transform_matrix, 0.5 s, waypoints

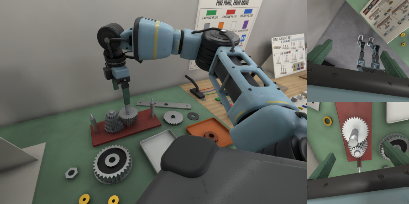R 538 -378 192, 1 -1 -100, -92 39 -1, 110. L 425 261 398, 0 0 -100, 0 -100 0, 110. Base. Head -54 36. Camera 154 -70 493, 48 -65 -58, -81 -59 0
right matrix: -0.387 -0.922 0.012 0.538 -0.922 0.387 -0.010 -0.378 0.005 -0.015 -1.000 0.192; gripper: 0.110
left matrix: 1.000 0.000 0.000 0.425 0.000 -1.000 0.000 0.261 0.000 0.000 -1.000 0.398; gripper: 0.110
base: 0.000 0.000 0.000
head: -0.937 0.624

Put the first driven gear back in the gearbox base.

right matrix: -0.125 -0.992 0.005 0.470 -0.992 0.125 -0.010 -0.465 0.009 -0.007 -1.000 0.185
left matrix: 1.000 -0.001 0.000 0.425 -0.001 -1.000 0.001 0.261 0.000 -0.001 -1.000 0.398
head: -0.936 0.624
